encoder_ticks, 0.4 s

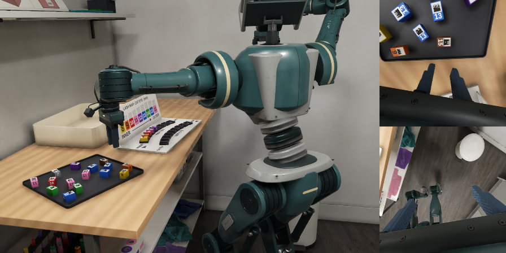R joints -21 137 33 98 -47 88 -150, 416 -296 1135, 0 0 -100, 0 -100 0, 110. L joints 63 103 -71 115 92 -80 111, 302 487 898, 0 0 -100, 99 13 0, 31. Torso joints 354. Base. Camera -886 775 1314, 85 -43 -29, -46 -89 -4
1813,3606,2428,3166,1517,3045,338,110,2760,3216,1236,3357,3094,1140,3310,31,354,0,0,2048

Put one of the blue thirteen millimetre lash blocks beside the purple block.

1813,3606,2427,3167,1516,3044,339,110,2778,3299,1142,3240,3134,1204,3355,31,355,0,0,2048
